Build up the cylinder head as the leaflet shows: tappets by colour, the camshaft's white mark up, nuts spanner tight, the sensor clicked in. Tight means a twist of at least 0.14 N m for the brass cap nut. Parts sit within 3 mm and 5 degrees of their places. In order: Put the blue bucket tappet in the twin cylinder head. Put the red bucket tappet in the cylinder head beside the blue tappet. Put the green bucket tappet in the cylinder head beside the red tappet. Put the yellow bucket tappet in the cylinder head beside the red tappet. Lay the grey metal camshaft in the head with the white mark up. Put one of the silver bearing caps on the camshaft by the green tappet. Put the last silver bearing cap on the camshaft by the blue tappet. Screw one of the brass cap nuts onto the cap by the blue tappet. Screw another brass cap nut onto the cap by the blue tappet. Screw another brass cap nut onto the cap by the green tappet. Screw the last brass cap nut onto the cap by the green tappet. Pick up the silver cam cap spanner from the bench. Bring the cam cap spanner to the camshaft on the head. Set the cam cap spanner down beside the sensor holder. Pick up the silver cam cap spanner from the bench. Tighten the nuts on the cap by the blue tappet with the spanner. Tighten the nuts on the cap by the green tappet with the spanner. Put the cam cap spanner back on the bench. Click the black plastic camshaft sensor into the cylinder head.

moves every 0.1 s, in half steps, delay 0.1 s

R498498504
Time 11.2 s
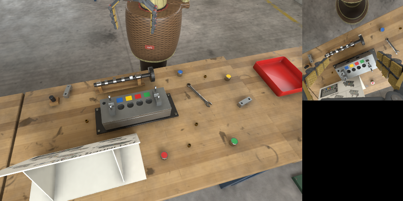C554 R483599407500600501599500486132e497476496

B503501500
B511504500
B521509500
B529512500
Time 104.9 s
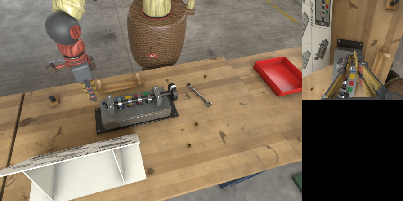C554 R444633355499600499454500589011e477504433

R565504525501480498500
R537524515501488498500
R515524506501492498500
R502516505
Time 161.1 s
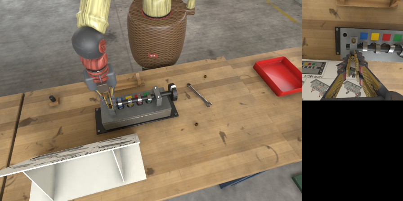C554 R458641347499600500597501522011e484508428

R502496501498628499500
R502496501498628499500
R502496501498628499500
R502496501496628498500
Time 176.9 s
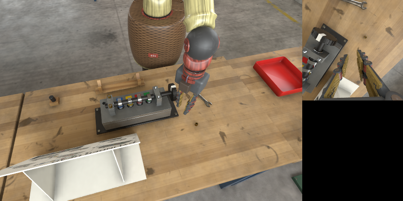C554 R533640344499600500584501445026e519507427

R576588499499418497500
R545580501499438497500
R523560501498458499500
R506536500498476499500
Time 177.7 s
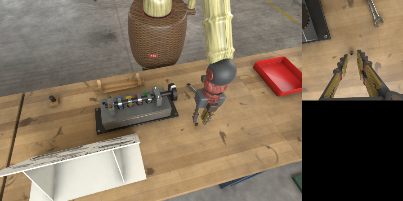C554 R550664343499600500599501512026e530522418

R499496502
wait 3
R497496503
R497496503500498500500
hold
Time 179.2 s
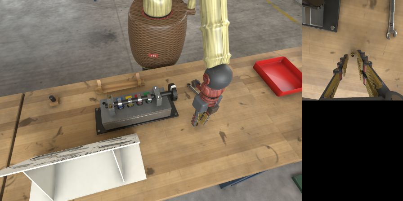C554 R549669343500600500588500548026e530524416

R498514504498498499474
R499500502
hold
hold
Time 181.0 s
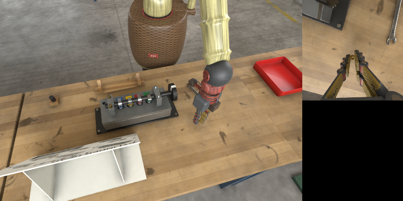C554 R549663343500600499577500564012e529520418

R444390505501404503500
R433402511501400503500
R422418520501398503500
R417430528501398503500
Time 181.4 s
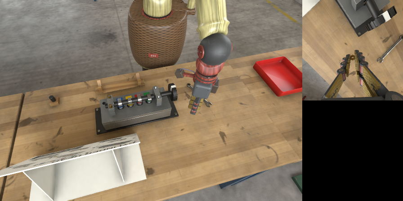C554 R539642344500600499523501597012e522508427

R410444538501398503500
R407454550501398503500
R409470566501400503500
R414482577501402503500
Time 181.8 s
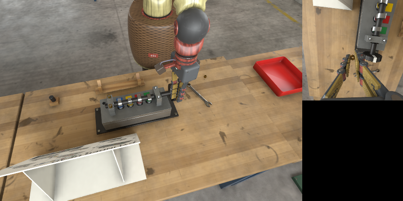C554 R522630351500600499453501588012e513498436

R427498580501412503500
R442512576502424501500
R462526560502442501500
R476532542501458503500
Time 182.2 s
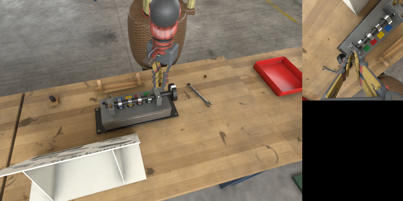C554 R507629366501600499411501545012e507492447

R490530524501474503500
R495522511500484500500
R498512506500492500500
hold
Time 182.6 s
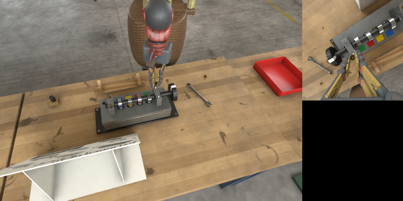C554 R504635371500600500403500524012e506493447

R498498504
hold
hold
R497498501
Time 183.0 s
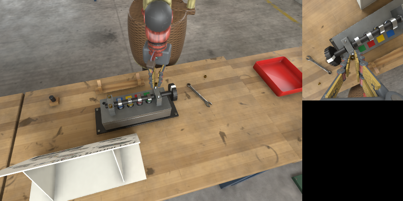C554 R504636372500600500403500523012e506493446

hold
hold
R497500503
R495502502
R495504502
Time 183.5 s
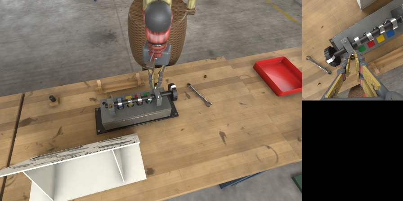C554 R504637372500600500403500523012e506493446

R497504503
hold
R498502504
R498500504
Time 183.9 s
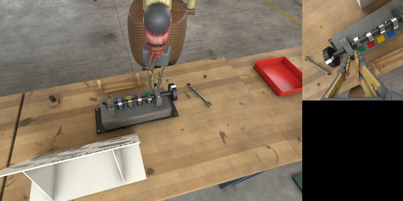C554 R503638372500600500403500523012e505494445

R500502504
R498504504
R498506504
R498506504
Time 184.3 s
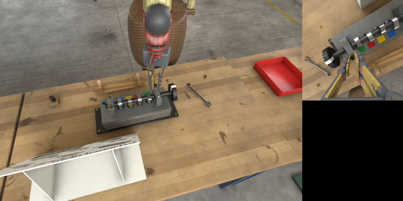C554 R504639372500600500403500523012e505494445

R498502504
R497502503
hold
hold
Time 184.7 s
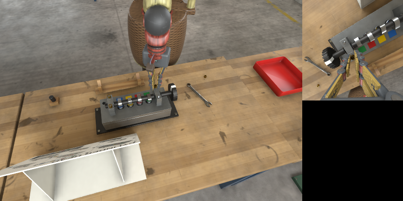C554 R504640372500600500403500523011e505494445

R497500503500550500500
R497498503501600498500
R497498503501626498500
R496498505500628500500
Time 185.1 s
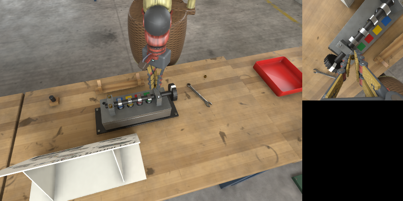C554 R504640372500600500421500561011e505494445

R496498505500630500500
R498498506500630500500
R498498506501630498500
R498498506499630497500
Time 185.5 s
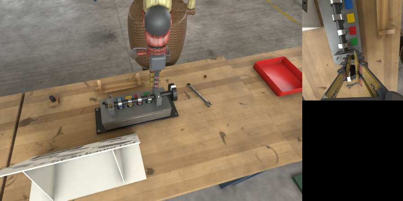C554 R504640372500600500498500600011e505494445

R498498506499630497500
R500498506500630500500
R500498506501630498500
R500498506501630498500
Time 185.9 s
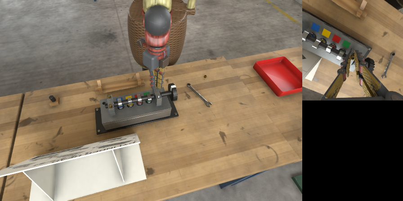C554 R503640372499600500577501563011e505494445

R500498504501630498500
R500498504501630498500
R500498504499630497500
R500498504499630497500
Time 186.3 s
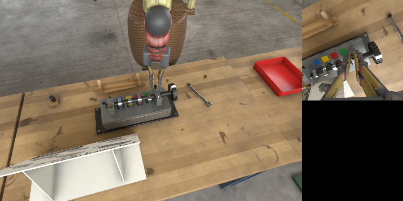C554 R503640372499600500598501479011e505494445

R501498503499628497500
R501498503499628497500
R501498503499630497500
R501498503499630497500
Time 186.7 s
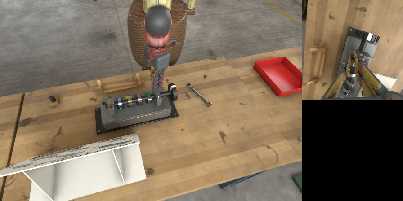C554 R504640372499600500545501411011e506494444

R499498502499630497500
R499498502499630497500
R499498502498630499500
R499498502498628499500
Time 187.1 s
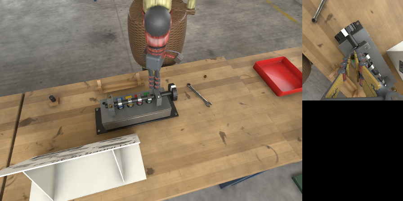C554 R504640372500600501458501409011e505495444

R497498501498628499500
R497498501498622499500
R497498501498588499500
R497498501498548499510
